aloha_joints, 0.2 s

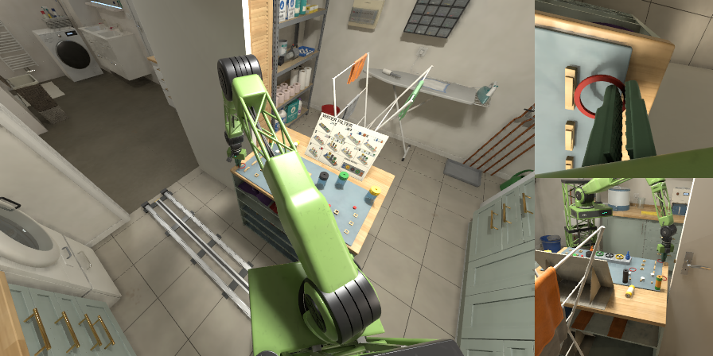R joints -17 62 93 0 25 37, 890 253 864, 0 0 -100, 34 94 0, 7. Torso joints 842. Base. Head -8 50. Camera 17 184 1758, 64 -9 -77, -14 -99 0
[-0.296, 1.085, 1.622, -0.001, 0.433, 0.646, 0.06, 0.842, 0.000, 0.000, 0.000, -0.139, 0.872]

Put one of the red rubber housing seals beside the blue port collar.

[-0.280, 1.031, 1.677, 0.000, 0.434, 0.630, 0.00, 0.842, 0.000, 0.000, 0.000, -0.136, 0.872]
